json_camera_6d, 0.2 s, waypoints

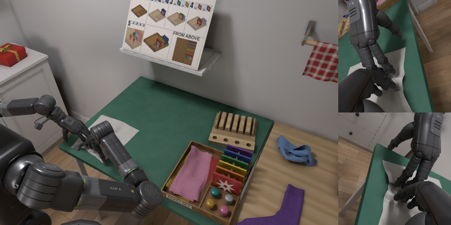R -319 180 1187, 6 77 64, -63 -47 62, 93, tips 15 -5 124, 21 100 125, 4 105 124, -13 99 121, -28 99 105. L -434 136 1241, -2 74 67, -98 -14 13, 93, tips 15 6 124, 21 -99 126, 5 -106 124, -12 -100 122, -28 -100 105. Base. Camera 956, -3 -74 -67
{"right": {"position": [-0.319, 0.180, 1.187], "rotation": [-0.777, 0.438, -0.452, -0.627, -0.470, 0.621], "gripper": 0.093, "thumb": [0.015, -0.005, 0.124], "index": [0.021, 0.100, 0.125], "middle": [0.004, 0.105, 0.124], "ring": [-0.013, 0.099, 0.121], "little": [-0.028, 0.099, 0.105]}, "left": {"position": [-0.434, 0.136, 1.241], "rotation": [-0.185, 0.660, -0.729, -0.983, -0.137, 0.125], "gripper": 0.093, "thumb": [0.015, 0.006, 0.124], "index": [0.021, -0.099, 0.126], "middle": [0.005, -0.106, 0.124], "ring": [-0.012, -0.100, 0.122], "little": [-0.028, -0.100, 0.105]}, "base": [0.000, 0.000, 0.000]}

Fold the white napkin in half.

{"right": {"position": [-0.301, 0.158, 1.182], "rotation": [-0.784, 0.435, -0.444, -0.617, -0.468, 0.633], "gripper": 0.090, "thumb": [0.015, -0.004, 0.124], "index": [0.021, 0.099, 0.125], "middle": [0.004, 0.099, 0.125], "ring": [-0.013, 0.100, 0.121], "little": [-0.028, 0.100, 0.105]}, "left": {"position": [-0.432, 0.107, 1.243], "rotation": [-0.177, 0.664, -0.726, -0.984, -0.140, 0.112], "gripper": 0.091, "thumb": [0.015, 0.006, 0.124], "index": [0.021, -0.100, 0.125], "middle": [0.004, -0.101, 0.125], "ring": [-0.012, -0.100, 0.122], "little": [-0.028, -0.100, 0.105]}, "base": [0.000, 0.000, 0.000]}
